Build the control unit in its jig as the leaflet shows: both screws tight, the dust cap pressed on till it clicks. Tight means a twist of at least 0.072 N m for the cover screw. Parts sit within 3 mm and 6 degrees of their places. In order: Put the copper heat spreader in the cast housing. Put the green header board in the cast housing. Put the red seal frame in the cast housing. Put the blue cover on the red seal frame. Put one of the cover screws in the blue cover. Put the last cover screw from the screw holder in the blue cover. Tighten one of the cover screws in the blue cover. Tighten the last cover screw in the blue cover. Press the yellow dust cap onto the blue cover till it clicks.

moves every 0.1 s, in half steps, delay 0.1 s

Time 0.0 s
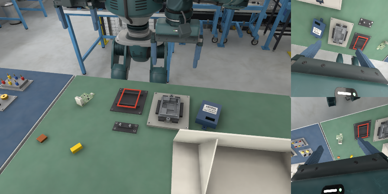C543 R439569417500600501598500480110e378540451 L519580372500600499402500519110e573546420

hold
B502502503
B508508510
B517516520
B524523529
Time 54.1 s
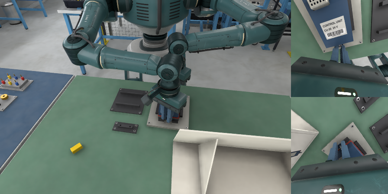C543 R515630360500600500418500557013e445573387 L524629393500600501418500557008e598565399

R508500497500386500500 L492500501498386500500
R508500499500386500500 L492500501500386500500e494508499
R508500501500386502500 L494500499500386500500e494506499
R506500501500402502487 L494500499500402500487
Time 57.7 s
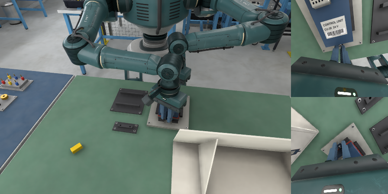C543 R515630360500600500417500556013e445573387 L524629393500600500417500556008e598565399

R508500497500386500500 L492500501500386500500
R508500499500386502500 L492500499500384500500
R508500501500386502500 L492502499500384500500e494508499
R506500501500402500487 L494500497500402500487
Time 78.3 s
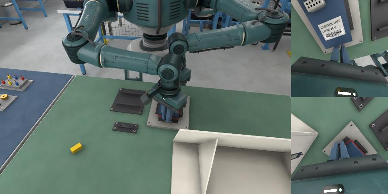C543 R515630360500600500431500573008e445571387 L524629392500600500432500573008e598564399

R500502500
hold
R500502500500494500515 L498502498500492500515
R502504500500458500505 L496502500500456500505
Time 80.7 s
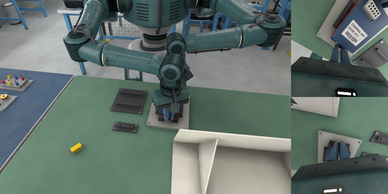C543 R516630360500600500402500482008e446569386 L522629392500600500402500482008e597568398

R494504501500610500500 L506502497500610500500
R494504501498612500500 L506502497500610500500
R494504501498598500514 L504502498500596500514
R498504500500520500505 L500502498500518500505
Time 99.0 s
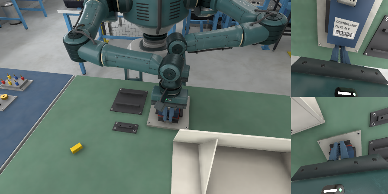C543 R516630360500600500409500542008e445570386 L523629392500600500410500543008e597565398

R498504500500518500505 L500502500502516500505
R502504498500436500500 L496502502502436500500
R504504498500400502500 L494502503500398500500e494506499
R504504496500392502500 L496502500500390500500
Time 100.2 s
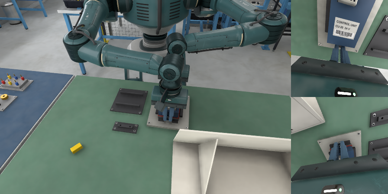C543 R516630360500600500405500531008e445570386 L523629392500600500405500532008e597565398

R498504502500552500500 L500502498500550500500
L498502498500518500500
R500504500
hold
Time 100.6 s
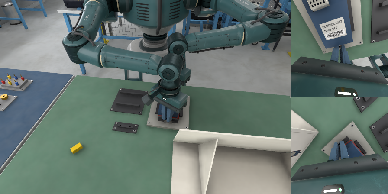C543 R515630360500600500424500566008e445571387 L524629392500600500425500566008e597564398

R498504500500502500514 L498502500500500500514
R496502496500502500505 L500498502500500500505
R495502494 L504496504
L504496502
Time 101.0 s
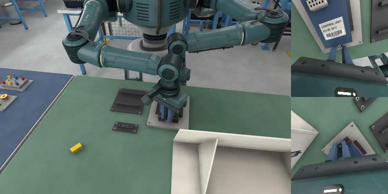C543 R515630360500600500425500566013e445571387 L523629393500600500425500566019e597564398

R498502496
hold
hold
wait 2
R495476494 L504474504
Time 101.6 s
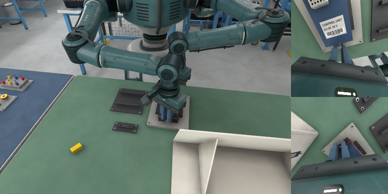C543 R515630360500600501425500566013e445571387 L524628393500600500425500566013e598564399

R489448489498498500500 L513450509
R474428484498486500500 L531438513500492500500
R454430480500472500540 L554438515500480500500
R429456475500460500500 L577458511500474500500
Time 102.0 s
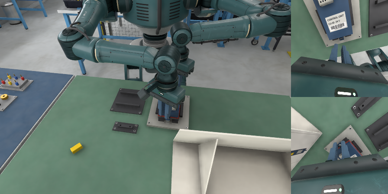C543 R511620357500600500422500563013e442566386 L527619395500600500423500564013e602559400

R411486473500452500500 L593482507502470500500e586486558
R403504473502450500500 L599492506502466500500e587488570
R401510473500448500500 L601494506500466500500
R401510473500448502500 L601496504500468498500
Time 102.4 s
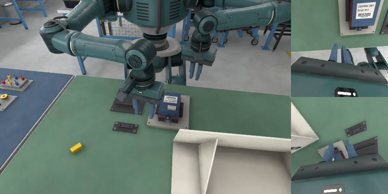C543 R493615351500600500405500533042e428563389 L547613397500600500411500545013e620555413

R401510473500450502500e442492528 L601494504502466498500
R403514475500450502500 L601496504502466500500
R401512473500448500500 L599496504500468500500
R401512473500448500500 L597496505500468498500
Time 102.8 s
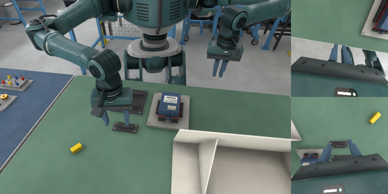C543 R469618344500600500401500489053e412563397 L572612398499600500402499517013e638556439

R401510473500450500500 L593494505500468498500
R405512475500448502500 L577496505500474498500
R411514477498450502500 L557498503500482498500
R430522481498460500500 L530498501
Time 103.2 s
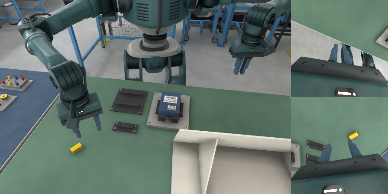C543 R450620339500600500410500456053e407563400 L589611400500600500400500497013e643556452

R450524487500474500500
R475516494500486502500
hold
hold
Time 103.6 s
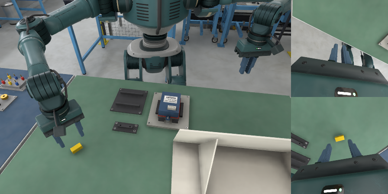C543 R438624336500600500422500438053e404565403 L593610400500600500400500494013e643557455

hold
R502518498500498500500
R502534496500496500500
R502540498500494500500
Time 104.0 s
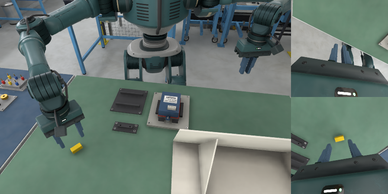C543 R438627336500600500423500436053e405566402 L593610400500600500400500494013e643557455

R502536500500492500500
R500532500
R500526500500498500471
R500516500500500500500
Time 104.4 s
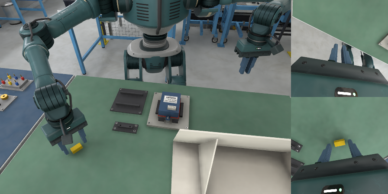C543 R439634335500600500425500433053e405569402 L593610400500600500400500494013e643557455

R500508500
hold
hold
hold
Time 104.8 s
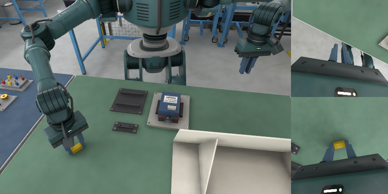C543 R439636335500600500425500433034e406569402 L593610400500600500400500494013e643557455

hold
R504474502
R517450506500502500500
R546446516500510500500
R575458527500518500500
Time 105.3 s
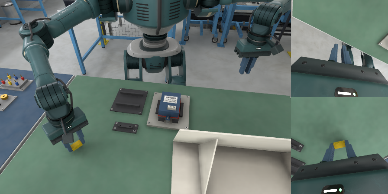C543 R441629337500600500424500435034e405567402 L593610400500600500400500494013e643557455

R594470533500526500500
R598480537502532498500e528490477
R600484536502534498500
R600484536500534500500
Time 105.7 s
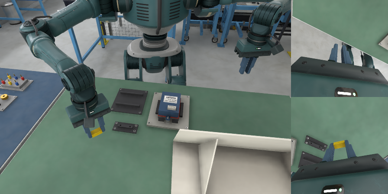C543 R462623344500600500412500452034e411564398 L593610400500600500400500494013e643556455

R600484536500534500500
R600482536500534498500
R598484537500534498500
R598484537500534500500
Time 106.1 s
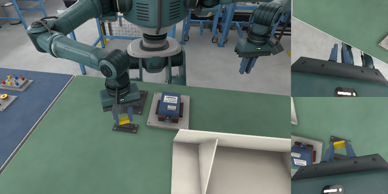C543 R481620352500600500404500473034e418564393 L593610400500600500400500494013e643556455

R600482536500534500500
R600482536500534498500
R596486535502534498500
R592490533502532500500
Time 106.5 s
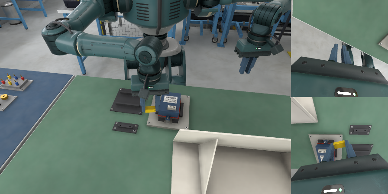C543 R503616360500600499400500499034e433564388 L593610400500600500400500494013e643556455

R575504527500526500500
R552518519500518500500
R525516510500508498500
hold
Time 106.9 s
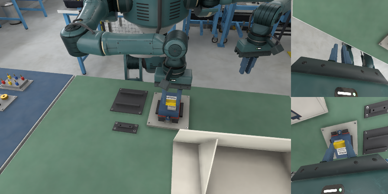C543 R520617367500600500402499519034e447565386 L593610400500600500400500494013e643557455

hold
R500500500500500500500
R500500500
R498504500
R496514502
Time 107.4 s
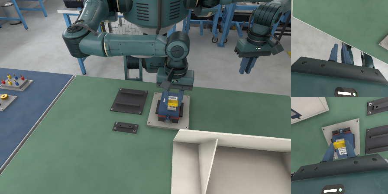C543 R520617367500600500402500520034e447565386 L593610400500600500400500494013e643556455

R498520502
R500518500
R500516500
R498514500
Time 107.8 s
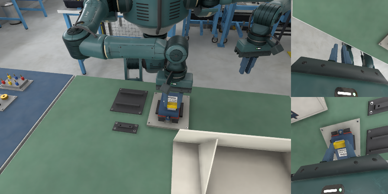C543 R520621367500600500402500520034e447567386 L593610400500600500400500494013e643557455

R500512500
R500506500
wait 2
R500510500
R500514500
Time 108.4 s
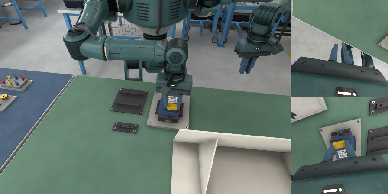C543 R520622367500600500402500520034e447568386 L593610400500600500400500494013e643556455

R500518500
R500520500
hold
hold
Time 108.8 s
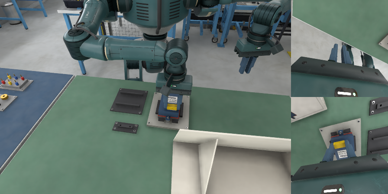C543 R520622367500600500402500520034e447568386 L593610400500600500400500494013e643556455

R498512500
R498504500
R500502500
hold
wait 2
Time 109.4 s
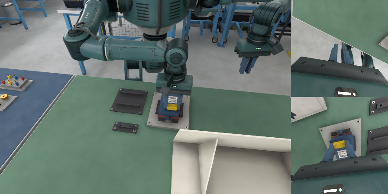C543 R520622367500600500402500520034e447568386 L593610400500600500400500494013e643557455

R500500500500500500514
R500500500500500500512
hold
hold
hold
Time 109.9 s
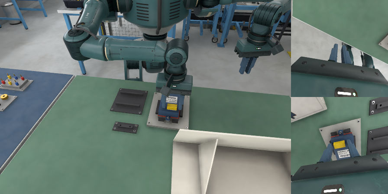C543 R520622367500600500402500520046e447568386 L593610400500600500400500494013e643557455

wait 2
R498472500
R492444503
R471430509
R445428515500500500524
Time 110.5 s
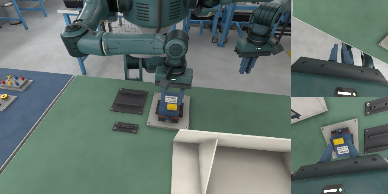C543 R518614368500600500402500519046e446565386 L593610400500600500400500494013e643556455

R428434521
R424444523
R436456520
R451468515
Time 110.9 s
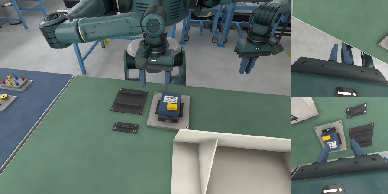C543 R503600372500600499402501520069e432558388 L593610400500600500400500494013e643557455

R473484507
hold
hold
hold
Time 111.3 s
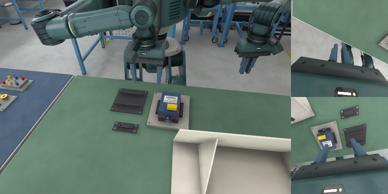C543 R498597373500600500402500520070e426556390 L593610400500600500400500494013e643557455

hold
hold
hold
hold
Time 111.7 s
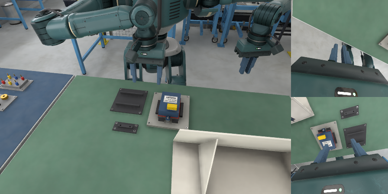C543 R498597373500600500402500520070e426557390 L593610400500600500400500494013e643556455

hold
hold
hold
hold
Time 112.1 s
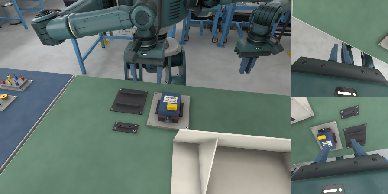C543 R498597373500600500402500520070e426557390 L593610400500600500400500494013e643556455

done
